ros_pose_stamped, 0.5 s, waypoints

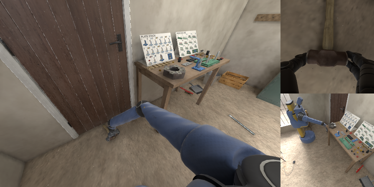R 781 164 55, 20 13 -97, 52 -85 -1, 110, tips 0 -67 177, 15 65 178, -15 65 178. Base. Head -14 38. Camera 142 -23 1186, 76 -19 -62, -24 -97 0
pose: {position: {x: 0.7809, y: 0.1639, z: 0.0554}, orientation: {x: -0.955, y: -0.268, z: -0.117, w: 0.038}}
gripper: {position: 0.1095}
thumb: {thumb_x: 0.0000, thumb_y: -0.0669, thumb_z: 0.1765}
index: {index_x: 0.0152, index_y: 0.0651, index_z: 0.1781}
middle: {middle_x: -0.0152, middle_y: 0.0652, middle_z: 0.1778}
base: {forward: 0.0000, left: 0.0000, turn_left: 0.000}
head: {pan: -0.243, tilt: 0.663}

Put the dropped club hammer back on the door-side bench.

pose: {position: {x: 0.7642, y: 0.1769, z: 0.0814}, orientation: {x: -0.986, y: -0.150, z: -0.073, w: 0.015}}
gripper: {position: 0.0949}
thumb: {thumb_x: 0.0000, thumb_y: -0.0365, thumb_z: 0.1747}
index: {index_x: 0.0152, index_y: 0.0410, index_z: 0.1778}
middle: {middle_x: -0.0152, middle_y: 0.0395, middle_z: 0.1775}
base: {forward: 0.0001, left: 0.0001, turn_left: 0.000}
